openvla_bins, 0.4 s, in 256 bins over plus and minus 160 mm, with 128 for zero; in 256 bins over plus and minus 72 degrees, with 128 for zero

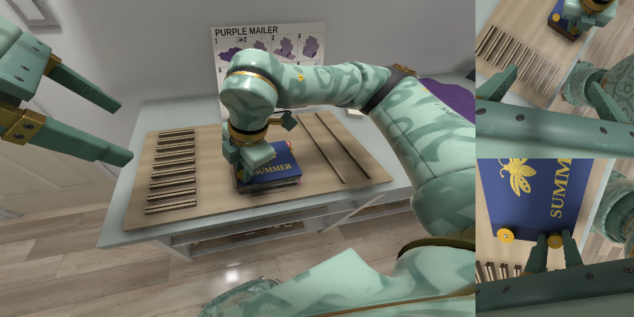R 13 34 383, -3 63 77, 54 66 -52, 23. L -165 -43 210, 40 37 84, 51 67 -54, 110. Base. Head -21 51. Camera 403, 0 -63 -78

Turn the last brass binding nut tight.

128 128 128 127 141 145 1 128 128 128 128 128 128 255 128 128 128 128 128
